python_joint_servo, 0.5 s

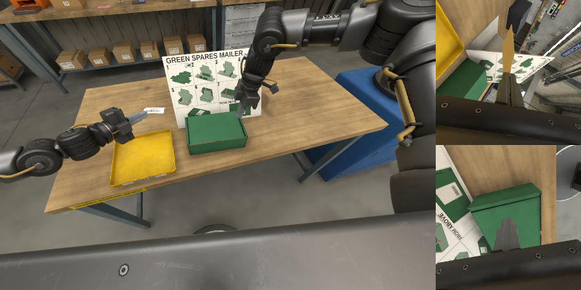R joints 108 21 -110 92 -66 20 68, 564 -131 132, -2 17 -99, -100 -10 1, 0. L joints 68 68 -94 125 8 -20 -3, 566 233 161, 76 -60 -25, 34 5 94, 0. Torso joints 717. Base. Head -5 55. Camera 128 -6 561, 57 -5 -82, -9 -100 0
right.servo_j([1.876, 0.362, -1.926, 1.602, -1.155, 0.350, 1.179])
right.gripper.move(0.000)
left.servo_j([1.180, 1.188, -1.641, 2.187, 0.145, -0.353, -0.054])
left.gripper.move(0.000)
torso.move(0.717)
base.move(0.000, 0.000, 0.000)
head.move(-0.089, 0.960)

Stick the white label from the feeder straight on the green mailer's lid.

right.servo_j([1.875, 0.360, -1.927, 1.595, -1.154, 0.350, 1.175])
left.servo_j([1.180, 1.185, -1.641, 2.183, 0.144, -0.352, -0.053])
base.move(-0.063, 0.000, 0.000)
